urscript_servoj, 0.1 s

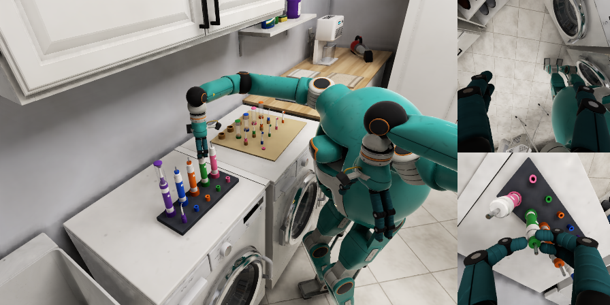R joints 93 60 -62 85 -87 93 137, 550 -214 169, 7 7 -100, 1 100 7, 13, tips 0 -18 130, 12 10 130, -12 16 131. L joints 70 112 -20 136 -50 100 -34, 246 312 277, 0 1 -100, 0 -100 -1, 126, tips 0 75 145, 12 -74 147, -12 -74 147. Torso joints 466. Base. Camera 630 694 772, -17 -81 -55, -97 25 -7
servoj([1.6179, 1.0522, -1.0816, 1.4912, -1.5106, 1.6297, 2.3892]) # right
rq_move(228) # right
set_thumb([0.000, -0.018, 0.130]) # right
set_index([0.012, 0.010, 0.130]) # right
set_middle([-0.012, 0.016, 0.131]) # right
servoj([1.2144, 1.9517, -0.3489, 2.3706, -0.8649, 1.7439, -0.5961]) # left
rq_move(0) # left
set_thumb([0.000, 0.075, 0.145]) # left
set_index([0.012, -0.074, 0.147]) # left
set_middle([-0.012, -0.074, 0.147]) # left
set_torso([0.466])
set_base([0.000, 0.000, 0.0000])

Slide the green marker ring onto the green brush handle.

servoj([1.6272, 1.0533, -1.0778, 1.4879, -1.5052, 1.6396, 2.3889]) # right
rq_move(203) # right
set_thumb([0.000, -0.022, 0.130]) # right
set_index([0.012, 0.021, 0.130]) # right
set_middle([-0.012, 0.021, 0.131]) # right
servoj([1.2146, 1.9535, -0.3492, 2.3708, -0.8645, 1.7429, -0.5972]) # left
set_base([0.000, 0.000, -0.0002])
